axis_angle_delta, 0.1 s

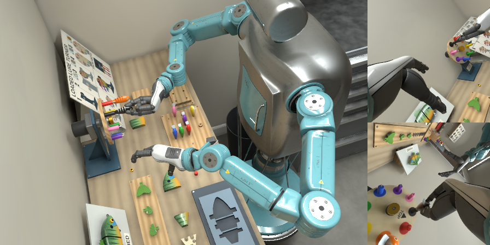R 560 -65 261, 100 -4 0, 4 99 11, 7, tips 15 31 124, 16 62 126, 6 45 63. L 535 186 264, 45 -25 -86, -74 43 -51, 96, tips 15 12 123, 21 -106 124, 4 -106 125. Base. Camera 550 783 1182, -13 -61 -78, -95 29 -8

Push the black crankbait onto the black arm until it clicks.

right position: -0.6 0.1 0.0; rotation: 0.11 -0.30 0.95 0.1; gripper: 1.0; thumb: 0.0 -0.2 0.0; index: 0.0 0.2 0.0; middle: 0.0 0.0 0.0
left position: 0.0 0.0 0.0
